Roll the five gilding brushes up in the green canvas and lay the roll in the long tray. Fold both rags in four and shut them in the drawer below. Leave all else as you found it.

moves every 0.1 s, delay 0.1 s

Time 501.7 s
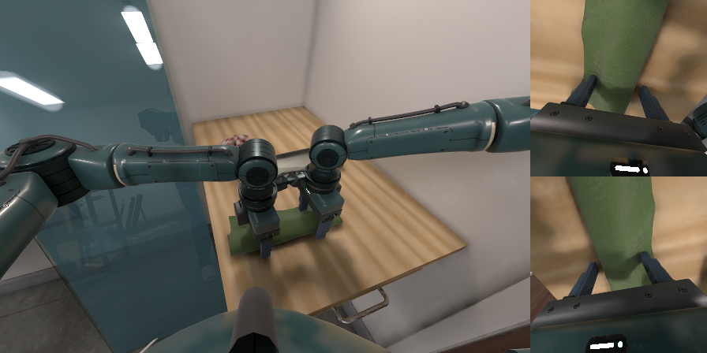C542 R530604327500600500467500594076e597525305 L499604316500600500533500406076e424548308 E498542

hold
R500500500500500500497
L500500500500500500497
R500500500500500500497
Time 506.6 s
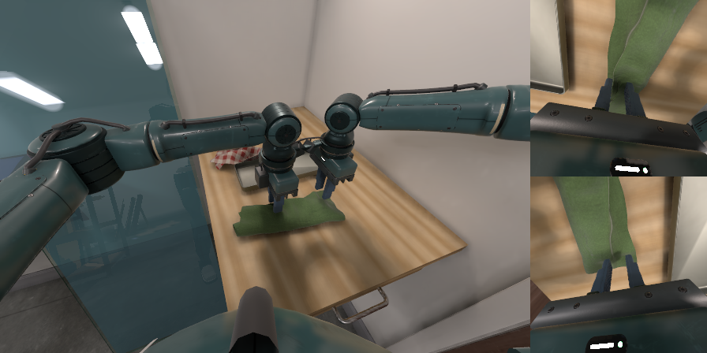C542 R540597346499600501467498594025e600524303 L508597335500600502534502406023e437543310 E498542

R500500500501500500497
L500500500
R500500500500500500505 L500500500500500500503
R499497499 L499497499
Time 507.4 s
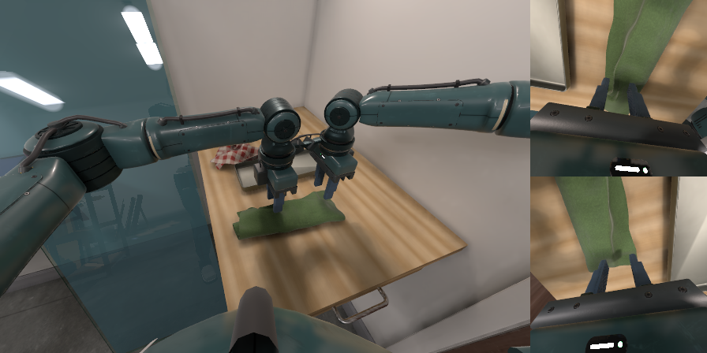C542 R539594344500600500469500595047e599523303 L507593334500600500532500405042e436542310 E498542

R495496491500502500519 L493496494499502500515
R495499490500502500500 L493499493500502500500
R495499490500502500519 L494500493500502500515
R495499490500502500500 L494499493500502500500
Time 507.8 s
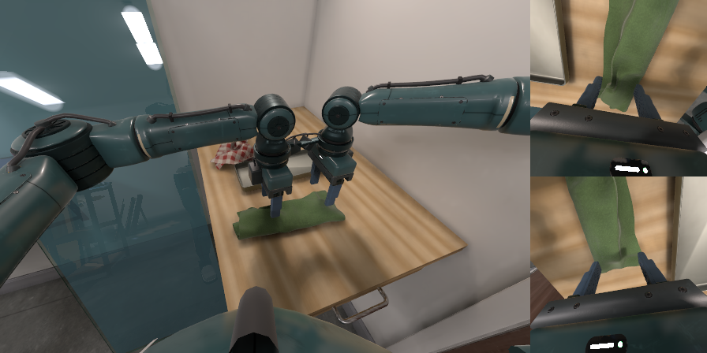C542 R537592340500600500471500596075e599522302 L504592331500600500529500404066e433542310 E498542

R495499491500502500518 L493499494500502500515
R495499491500502500500 L494499494500502500500
R495499490500502500512 L494499494500502500508
R496499492 L495499494
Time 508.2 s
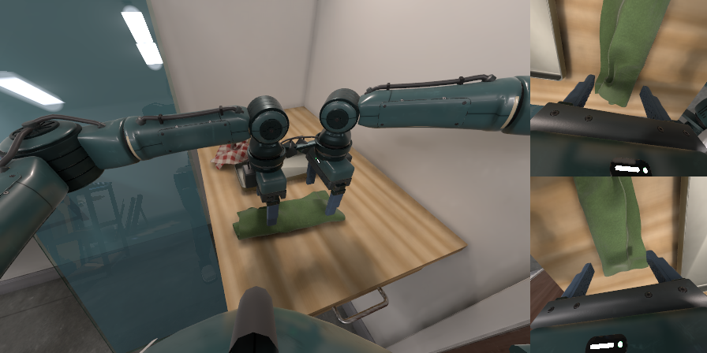C542 R534592336500600500474500597100e599521302 L502592328500600500526500403086e430542309 E498542

R497499494499501500500 L496500495500501500500
R498500497
L499500500
hold
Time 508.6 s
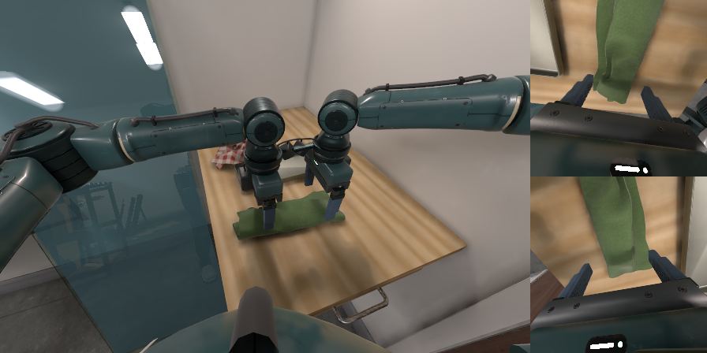C542 R534592334500600500475500597100e599521302 L501592327500600500525500403086e428542309 E498542

hold
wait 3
R500503500 L500503499
R500507500 L500507499500501500503
R500511500e499501501 L500511499
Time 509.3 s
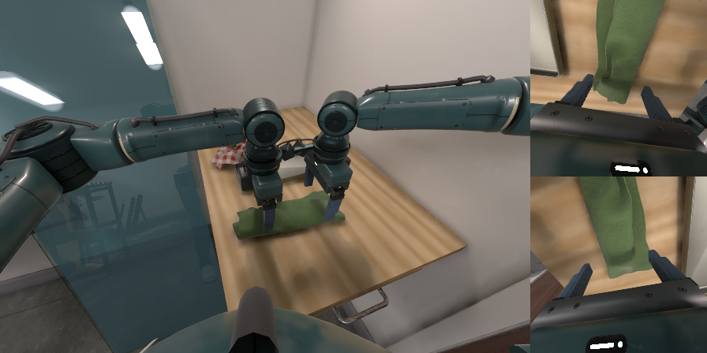C542 R533593335500600500475500597100e599522303 L501593327500600500525500403088e428543309 E498542

R500514500 L500514499
R500515500501500500500 L500515499
R500516500 L500516499499500500500
R500515500 L500516499
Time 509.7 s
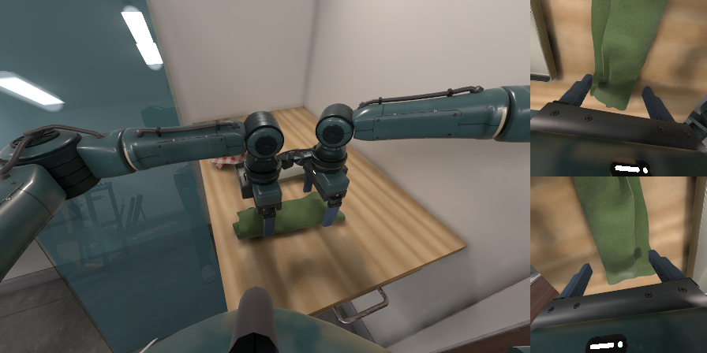C542 R534599334500600500475500597100e599524303 L501599327500600500525500403089e428546309 E498542

R500515500 L501515499
R500512500 L500512499
R500509500 L500509499
R500505500 L500504500
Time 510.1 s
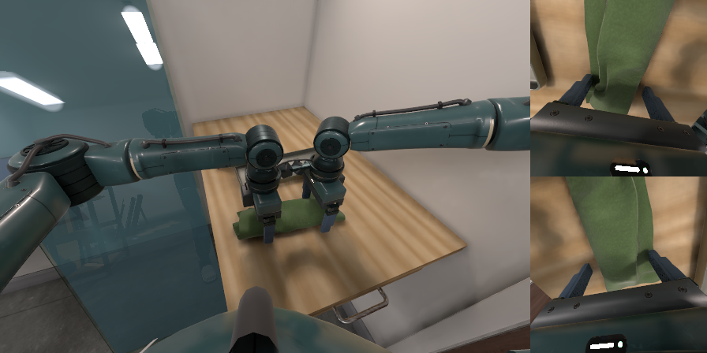C542 R534604335500600500475500597100e598526304 L501604326500600499524499403089e428549308 E498542

hold
hold
L500500500
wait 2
R500500500500500500497 L500500500500500500497
hold
